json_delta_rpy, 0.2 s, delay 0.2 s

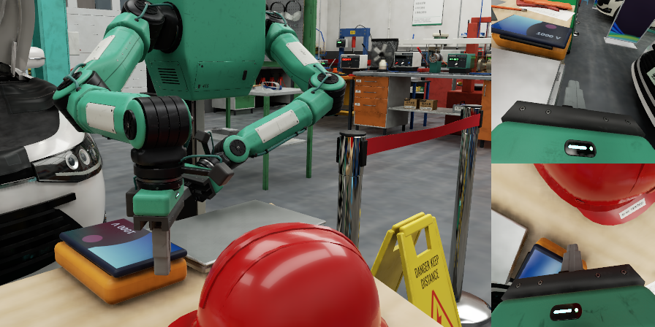R 666 -624 807, 0 0 -100, 65 -76 0, 0. L 399 -423 792, 0 -90 -43, -100 0 0, 0. Camera 1227 -1020 1109, -69 69 -22, 71 70 0

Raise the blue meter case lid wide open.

{"right": {"position": {"x": -8.9, "y": 0.8, "z": -3.9}}}
